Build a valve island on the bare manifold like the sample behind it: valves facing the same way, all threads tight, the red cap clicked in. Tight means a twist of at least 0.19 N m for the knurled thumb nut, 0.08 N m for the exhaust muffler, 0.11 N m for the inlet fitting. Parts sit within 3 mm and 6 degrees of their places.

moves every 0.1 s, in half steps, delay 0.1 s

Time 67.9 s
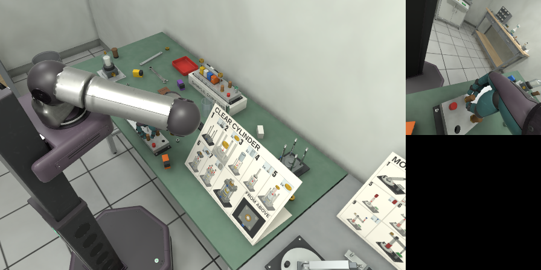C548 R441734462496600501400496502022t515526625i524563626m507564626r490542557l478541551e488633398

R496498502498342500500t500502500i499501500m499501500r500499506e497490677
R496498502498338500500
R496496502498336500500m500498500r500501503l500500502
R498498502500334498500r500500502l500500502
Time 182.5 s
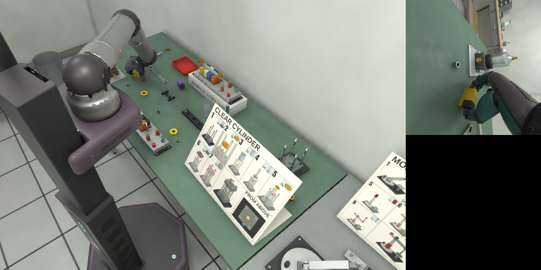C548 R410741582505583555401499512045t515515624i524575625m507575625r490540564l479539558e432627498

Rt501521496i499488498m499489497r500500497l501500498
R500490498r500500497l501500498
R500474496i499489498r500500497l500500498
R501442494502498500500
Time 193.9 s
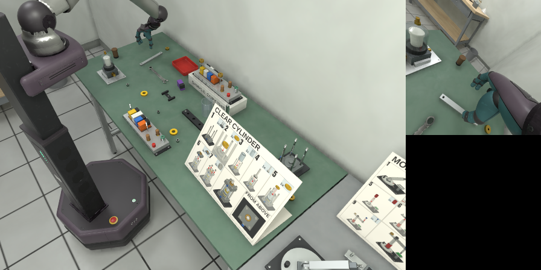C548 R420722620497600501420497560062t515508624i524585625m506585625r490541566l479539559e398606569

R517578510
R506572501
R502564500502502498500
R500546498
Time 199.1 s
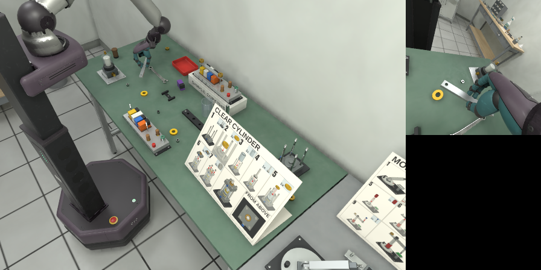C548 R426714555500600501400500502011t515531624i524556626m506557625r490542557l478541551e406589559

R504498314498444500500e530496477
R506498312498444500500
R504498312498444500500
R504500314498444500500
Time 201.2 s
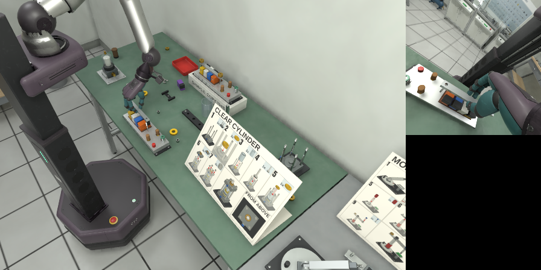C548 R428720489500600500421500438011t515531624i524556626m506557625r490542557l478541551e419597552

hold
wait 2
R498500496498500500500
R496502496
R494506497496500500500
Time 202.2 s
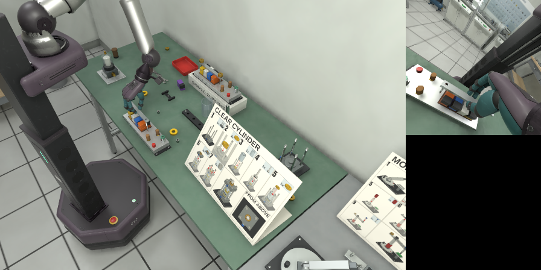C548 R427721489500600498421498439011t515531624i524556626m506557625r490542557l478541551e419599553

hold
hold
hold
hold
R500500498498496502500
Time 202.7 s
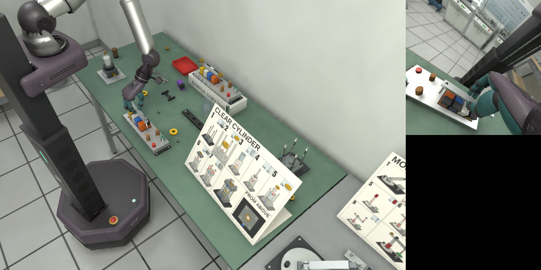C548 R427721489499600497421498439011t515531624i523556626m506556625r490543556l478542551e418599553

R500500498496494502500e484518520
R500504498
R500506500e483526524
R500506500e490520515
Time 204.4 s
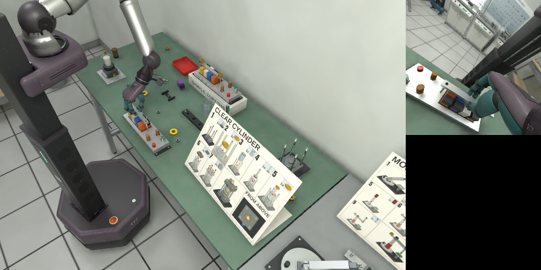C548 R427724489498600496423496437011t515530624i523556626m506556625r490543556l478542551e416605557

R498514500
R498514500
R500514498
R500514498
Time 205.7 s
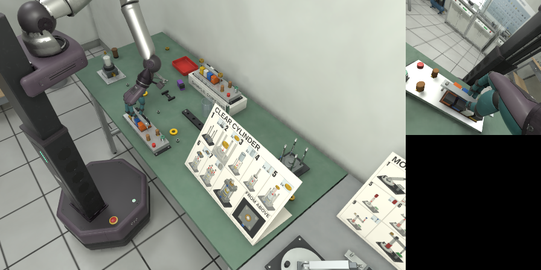C548 R427728489498600496422496437011t515530625i523556626m506556626r490543556l478542551e417608556

R500496498t500499500i500501500m500501500
R500494498t500497500i499503500m500503500
R498486498t500495500i500505500m500505500
R498476500t500485499i499518499m500518499r500498503l501498502
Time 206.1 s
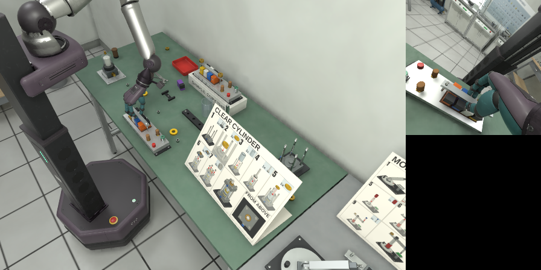C548 R427727489498600496422496437018t515527625i523560626m506560626r490543556l478542551e417608556

R499462506500502500500t500487499i500519499m500519499r500499503l500499503
R502452518500508500500t500492499r500498506l501498505
R505458550500524498500t500499500i501505500m500505500r500499504
R509472585500542498500l500500502
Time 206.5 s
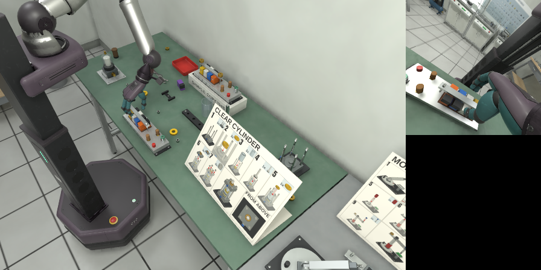C548 R427721492498600496420496440048t515515624i523578625m506578625r490541562l479539556e415602557

R514488625500560496500r500500502l500500502e487478505
R517496653502574498500l501499502
R519498671502584498500r500500502l501499503
R520498681504588498500r500500502
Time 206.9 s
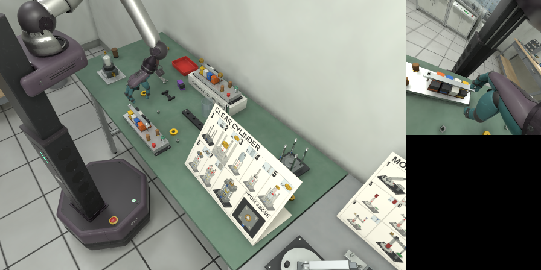C548 R429720513499600496404498471047t515516625i524578625m506578625r490541564l479539558e413599558

R520498685504590498500
R518498687504590498500r500499501
R518498687504590498500
R518498687504590498500
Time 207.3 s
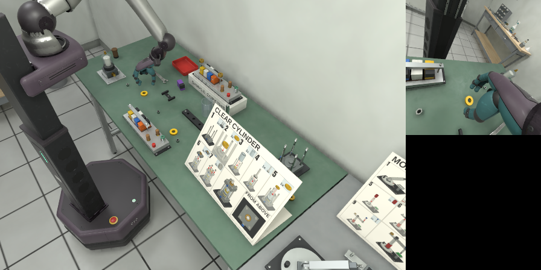C548 R432720538499600497401500512047t515516625i524578625m506578625r490540566l479539560e412598558

R520498687504590498500
R520498687506592497500
R520498687506592497500
R520498687506592497500
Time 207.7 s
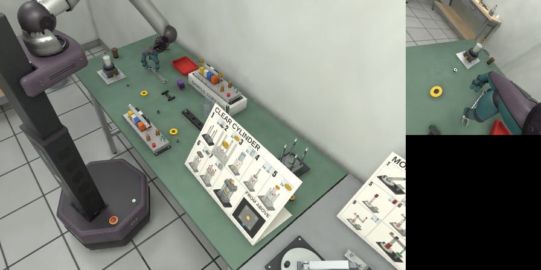C548 R435720567500600498418501557047t515516625i524578625m506578625r490540566l479539560e410597560

R520498687504592498500
R521498689504592498500
R518498687504592498500
R520500687506592497500
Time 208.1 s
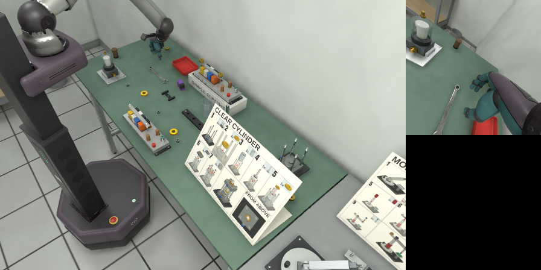C548 R439720599500600499459501591047t515516625i524578625m506578625r490540566l479539560e403597564

R520506685506592499500
R520518683506590499500
R517540673504586500500
R515564659504580498500
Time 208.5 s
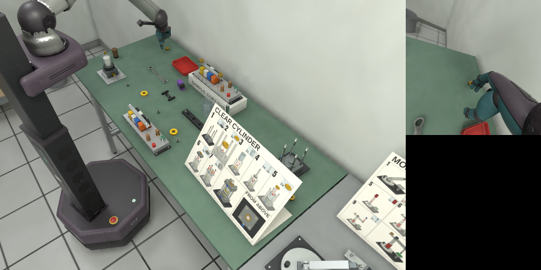C548 R442721624500600501499499600047t515516625i524578625m506578625r490540566l479539560e397601568

R514580627504564498500
R512586593506548497500
R506572558506530497500
R503552530
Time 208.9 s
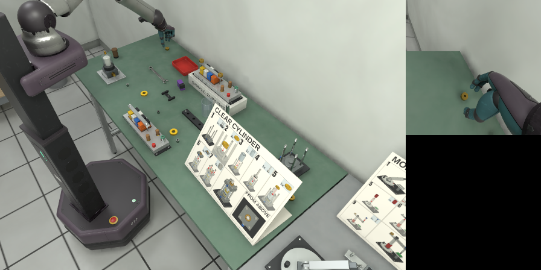C548 R444734645500600501533499594047t515516625i524578625m506578625r490540566l479539560e391622573

hold
hold
hold
hold
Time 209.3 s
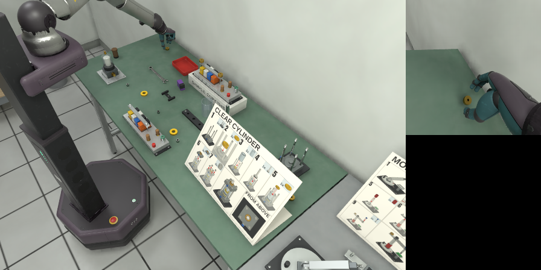C548 R444738647501600503536497593047t515516625i524578625m506578625r490540566l479539560e391627573

hold
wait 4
R501498494
hold
hold
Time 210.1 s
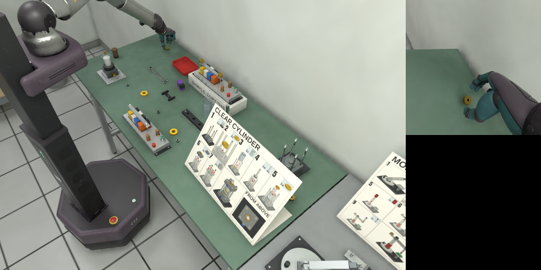C548 R444738647501600503536497593047t515516625i524578625m506578625r490540566l479539560e391627573

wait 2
R500504496t500505500i500495500m500495500
R501510494
R501520494500502500500t500505500i500495500m500495500
R501526494t500505500i500495500m500495500
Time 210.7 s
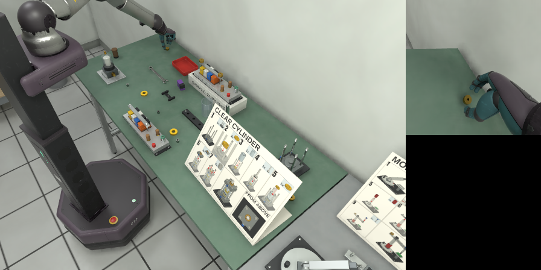C548 R444739646501600503536497593039t515520625i524574625m506574625r490540566l479539560e391628572

R501526494t500505500i500495500m500495500
R502520496t500505500i500495500m500495500
R502510496500500500500t500505500i500495500m500495500
Rt500505500i500495500m500495500
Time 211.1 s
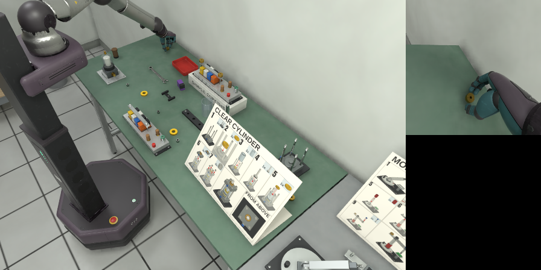C548 R445743646501600502537497593027t515526625i524567625m506568625r490540566l479539560e391632572

R500500496t500505500i500494500m500495500
Rt500505500i500494500m500495500
Rt500500499i500499500m500495500
Rt500504499i499497499m500499500
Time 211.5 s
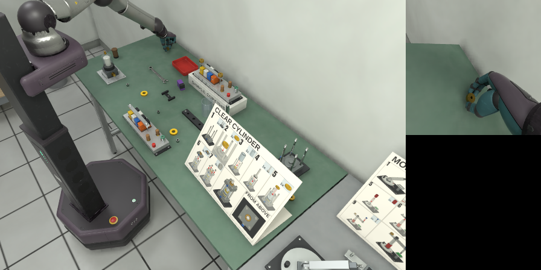C548 R445743646501600502537497593018t515529625i524563626m506562626r490540566l479539560e391632572

Rt501512497i499494498m500497498r500501499l500501499
Rt501516496i499493498m500496498r500500497l500500497
Rt501514496i499493498m500495498l501500497
Ri498492498r500500497l501500497
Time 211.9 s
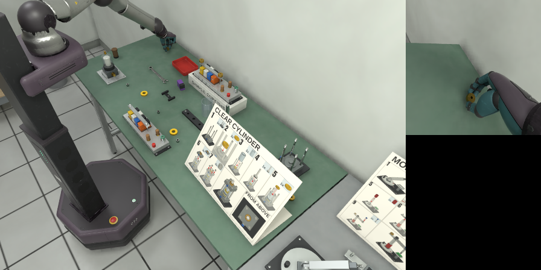C548 R445744646501600502537498593016t515531624i524563626m507562625r490540564l479539558e391632572

Rr500500497l501501497
R500496498
R500490496t502513497r499500497l500500498
R499476494500498500500l500500498
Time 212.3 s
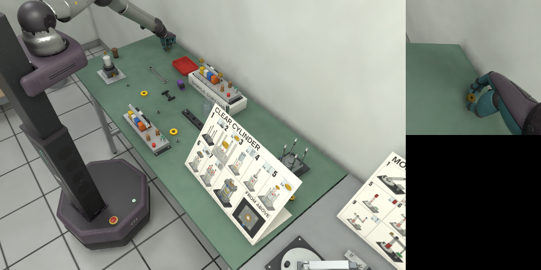C548 R445744646501600502537498593016t515531624i524563626m507562625r491540561l480540555e391632572

R500446480500492500500r500501497l500500498
R498416462500480500500
R498388426500460500500t502513496l500501499
R496376390498440500500t502515495i499491497m499494497r499501499l500501499
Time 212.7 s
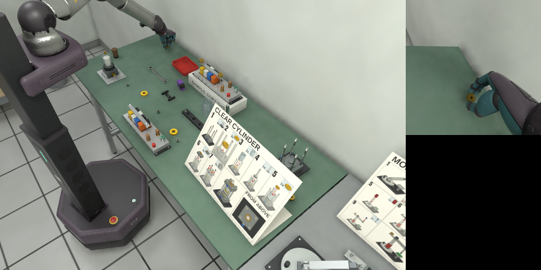C548 R445736643501600502532498595016t515531625i524563626m507562625r491541557l479540552e393619572

R495384358498422500500t502516495i498490497m499493497
R492402336498412500500t502518494i498489496m499492496r500501499l500501499
R491432322498404500500r500502499
R492460316498400502500m500493497
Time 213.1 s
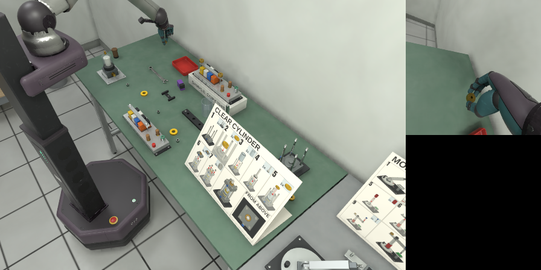C548 R444719623502600501493499600015t515531624i524562626m506561625r490542556l478541551e399599567

R492482316496400502500
R494492314496400502500
R494496314496400502500e553502466
R492498314496398502500
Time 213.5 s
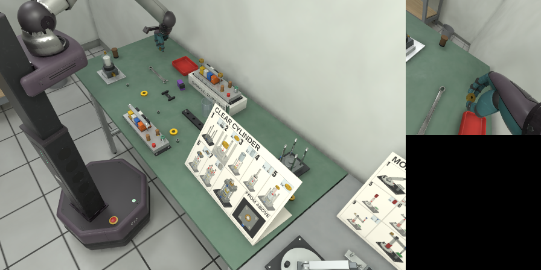C548 R443716595502600501443500582015t515531624i524562626m506561625r490543556l478542551e407596561

R494498314496398502500
R492500314496398502500
R494500314496400502500
R492500314496400504500
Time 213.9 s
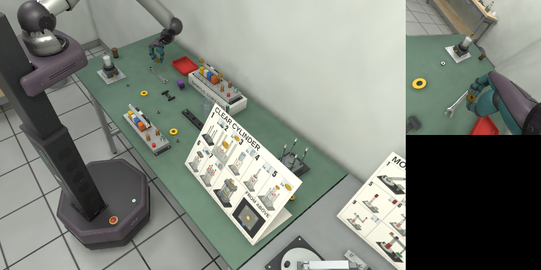C548 R442715568502600501409501542015t515531624i524562626m506561625r490543556l478542551e412596558

R494498314494400503500
R494498314494398503500
R494498316494398503500
R494498316494398503500e496500502
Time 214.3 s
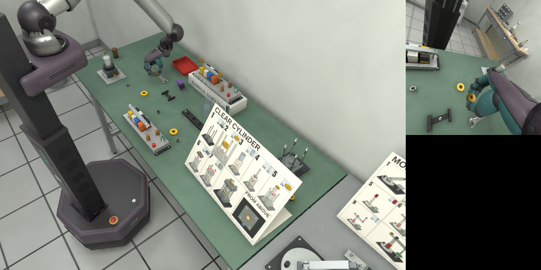C548 R441716543501600501400501497015t515531624i524562626m506561625r490543556l478542551e413597558

R494498316496398502500e492498505
R492498316496398502500e478516520
R492498316496398502500e467536534
R492498318496398502500e466548538
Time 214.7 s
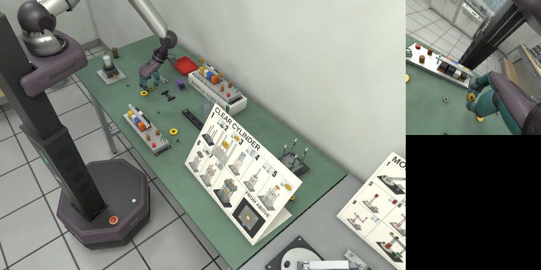C548 R440716515501600500416501446015t515531624i524562626m506561625r490543556l478542551e412597558

R495498324494402503500e483546524
R494502334494408503500e506536503
R495514364494426503500
R497524396496444500500e532532482
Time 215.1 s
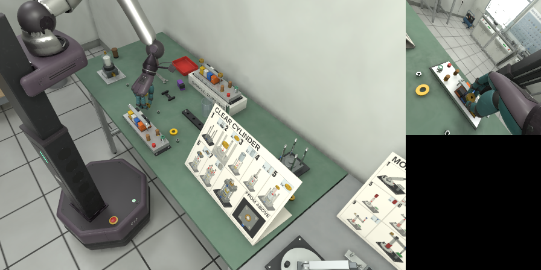C548 R439716489499600500453499412015t515531624i524562626m506561625r490543556l478542551e409602562

R497526436496464500500e521532492
R498522464e510532499
R498514482e500526504
Re498516504
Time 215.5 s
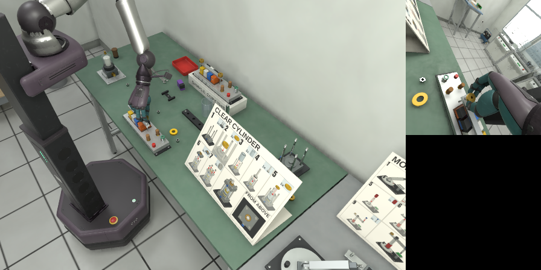C548 R439720476499600498477497403015t515531624i524562626m506561625r490543556l478542551e413608560

hold
hold
hold
hold
hold
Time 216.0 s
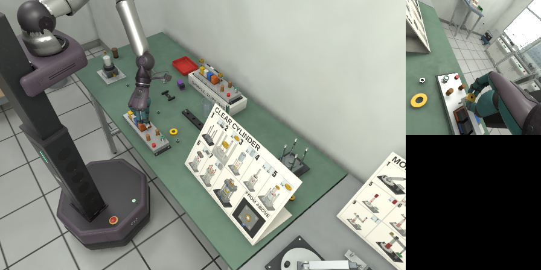C548 R439721475499600497478497403015t515531624i524562626m506561625r490543556l478542551e413609560

hold
hold
R498500500
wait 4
R498502500502500496500
R496504498501500492500
R496506498
R496508498
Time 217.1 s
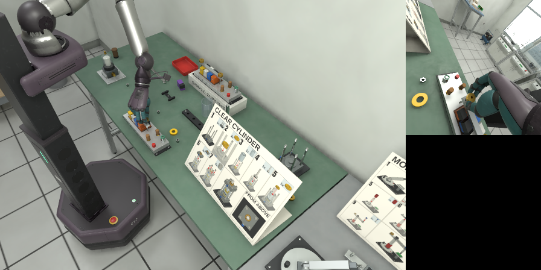C548 R438722475502600497477498403015t515531624i524562626m506561625r490543556l478542551e413608560

R498508500
R498508500500502498500
R500506500500512500500
R500504498500524500500
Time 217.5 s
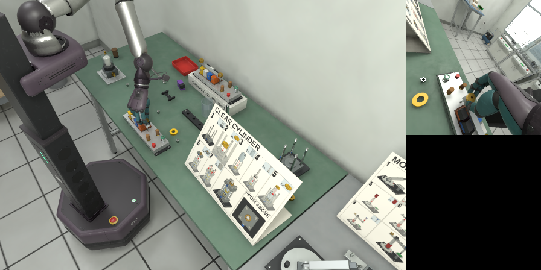C548 R438723476503600497476498403015t515531624i524562626m506561625r490543556l478542551e413610560

R500504498500540500500
R500504498500550500500
R500502498500556500500
R500502498500554500500
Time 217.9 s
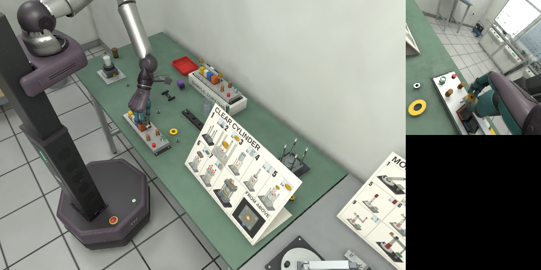C548 R439724476502600497458498409015t515531624i524562626m506561625r490543556l478542551e414612560

R500502498500538500500
R500502500502522500500t500512496i498491497m500496499
hold
hold
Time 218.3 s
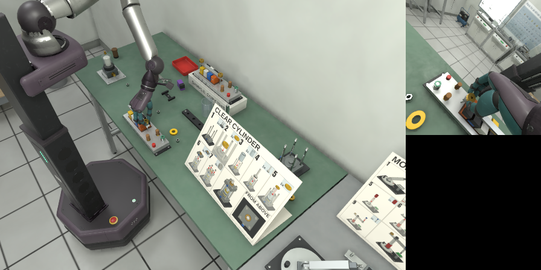C548 R439724476502600497440498420016t514531624i524562626m506562625r490543556l478542551e417614557

hold
hold
R498504498
R498506498t502513496
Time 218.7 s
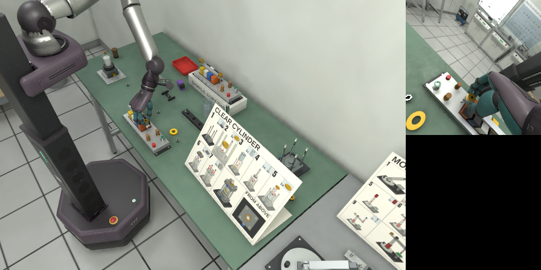C548 R439724476502600497440498420016t514531624i524562626m506562625r490543556l478542551e417614557

Rt502514496m500494497
R498504500500502500500t502515496i498490497
R498502500500512500500t502516496i498489497
R500500500500526500500t502517495m500494498
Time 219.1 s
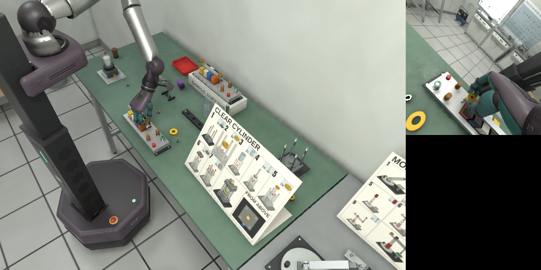C548 R439725475502600497439498420016t514531624i524562626m506561625r490543556l478542551e418615557

R500500500500548500500i498488496m500493498
R500502500500570500500
R500502500500602500500
R500502498500628500500
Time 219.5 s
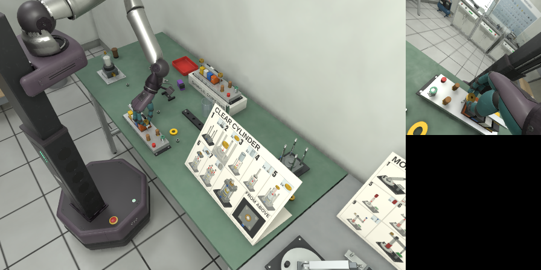C548 R439725475501600496417498444015t514531624i524562626m506561625r490543556l478542551e423616551

R500500498502648500500
R502500498502658500500
R500500498502662500500
R500500498502662502500
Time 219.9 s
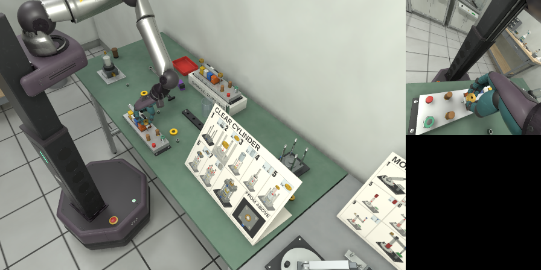C548 R439725475498600496401499510015t514531624i524562625m506561625r490543556l478542551e434617538

R500500498502662500500
R500500498502662500500
R500500496502664500500
R500500496502664500500t504518494
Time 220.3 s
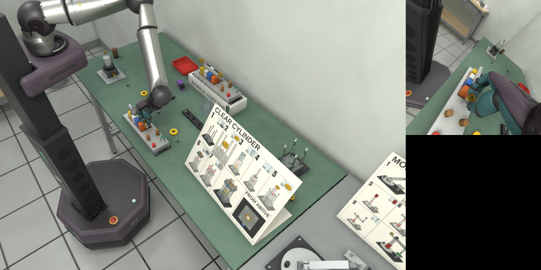C548 R439725475496600499443499582015t514531624i524561625m506561625r490543556l478542551e443614518

R498500496502664500500
R498500498502662498500
R498500498500662498500
R496500498500662500500
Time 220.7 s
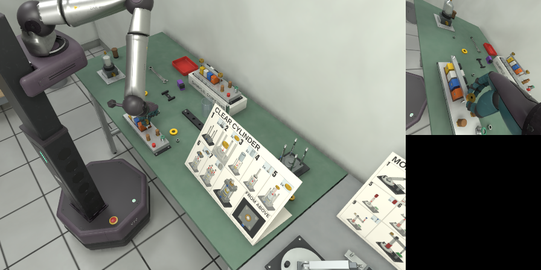C548 R439725475497600503526498597015t515530624i524561625m506561625r490543556l478542551e446608502

R496500498500662500500
R496500498500660500500e495462472
R494500499500658500500
R494500499500656500500
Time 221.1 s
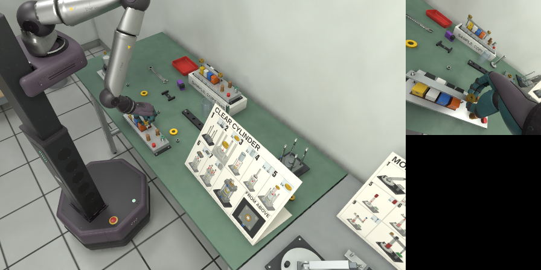C548 R439725475500600504590498543015t515529624i524561625m506560625r490543556l478542551e445601493

R494500501500654502500e490470537
R494500501498650502500e486468572
R494500501498646502500
R494498501498640500500
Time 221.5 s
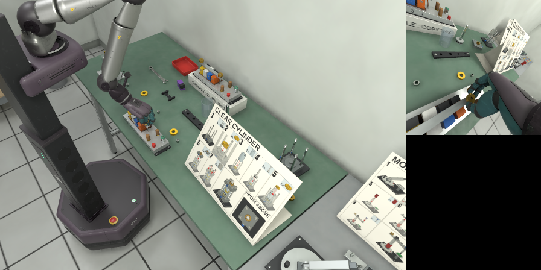C548 R439725475503600502589498455015t515529624i524561625m506560625r490543556l478542551e443595500

R494498503500632500500
R496500502500622500500i498491497m500496498
R496500504500614500500e478470553
R499500506502612500500e493472487
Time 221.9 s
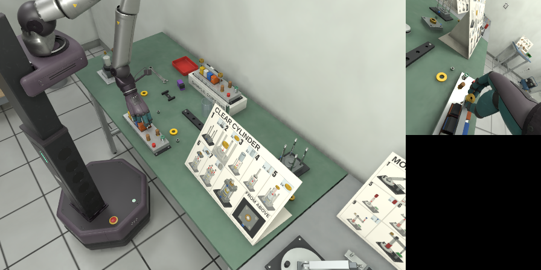C548 R439725475504600499542497409016t515529625i524561625m506559625r490543556l478542551e440589511

R501500506502618500500e508480407
R500500504502626500500e515490364
R500500504502620502500
R500500504502604504500
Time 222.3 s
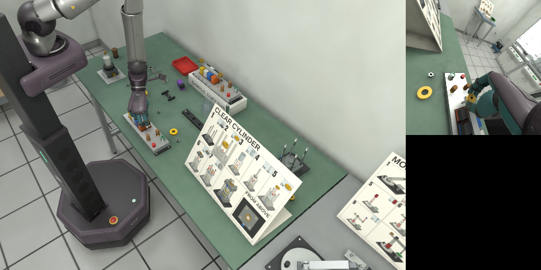C548 R439725475505600497479498402016t514530624i524561625m506561625r490543556l478542551e441587496

R500500504502572504500
R500500502502542502500
R498498502502518502500
hold
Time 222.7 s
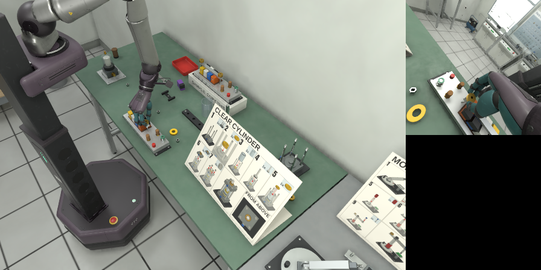C548 R439725475502600496451498413015t514531624i524561625m506561625r490543556l478542551e442588488

hold
Ri497489496m500493497
R498500500t503515496i498490497m500494498
R498500500500498500500t501506499i499496499m500498499
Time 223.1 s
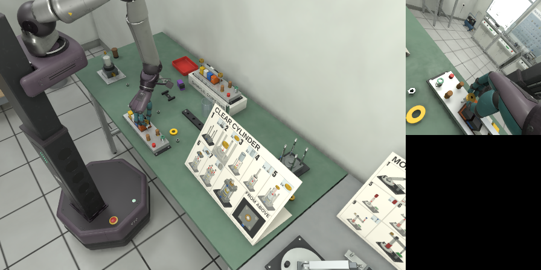C548 R439725475502600497450498414016t515531624i524562626m506561625r490543556l478542551e442588487

R498500500500494500500t500499500i500501500m500501500
R500500500500480502500t500497500i500503500m500503500
R500500500502462504500t500495500i500504500m500505500
R500500500503428506500t500492500i500509500m500509500r500498504l500499503
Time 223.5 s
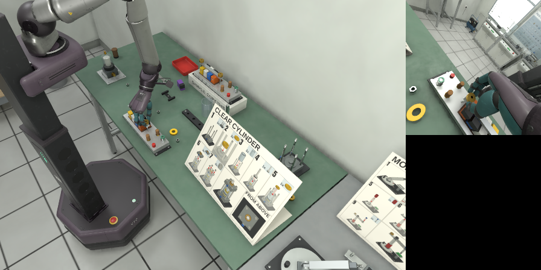C548 R439725475501600497457498410022t515528624i524566626m506565625r490543556l478542551e442588489

R500498498500396504500t500494500m500509500r500499503
R498498500500378502500t500497500i499504499m500504500r500498507l501498506e483496643
R494498501500378500500i499500499e480508651
R492496501500384502500r500500504l500500503
